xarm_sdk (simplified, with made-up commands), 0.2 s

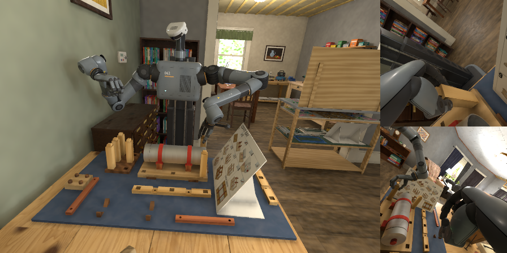R 419 -263 1125, 14 39 -91, 31 85 41, 0, tips 16 40 107, 24 50 108, 6 44 69, -13 41 61. L 310 191 872, 0 -28 -96, 100 2 0, 26, tips 16 -26 123, 25 -68 125, 6 -69 125, -14 -63 121. Base. Camera 1332 159 1322, -94 -5 -34, -7 100 5
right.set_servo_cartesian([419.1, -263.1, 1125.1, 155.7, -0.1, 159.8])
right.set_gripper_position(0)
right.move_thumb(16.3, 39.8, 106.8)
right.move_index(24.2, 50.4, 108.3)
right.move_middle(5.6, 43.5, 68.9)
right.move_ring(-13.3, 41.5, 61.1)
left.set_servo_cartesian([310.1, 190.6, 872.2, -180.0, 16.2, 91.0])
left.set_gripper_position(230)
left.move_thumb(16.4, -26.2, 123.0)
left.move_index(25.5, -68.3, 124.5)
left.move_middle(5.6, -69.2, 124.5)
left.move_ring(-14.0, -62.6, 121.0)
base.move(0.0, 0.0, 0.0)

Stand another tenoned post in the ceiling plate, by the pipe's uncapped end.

right.set_servo_cartesian([431.3, -272.2, 1124.9, 155.7, -0.2, 153.6])
right.move_thumb(16.7, 41.1, 106.5)
right.move_index(24.3, 48.9, 107.4)
right.move_ring(-13.4, 41.4, 60.8)
left.set_servo_cartesian([310.2, 190.6, 870.1, -180.0, 16.2, 91.0])
left.set_gripper_position(112)
left.move_thumb(16.9, -28.7, 122.5)
left.move_index(25.5, -66.8, 124.0)
left.move_middle(5.6, -68.7, 124.0)
left.move_ring(-14.0, -63.1, 121.0)
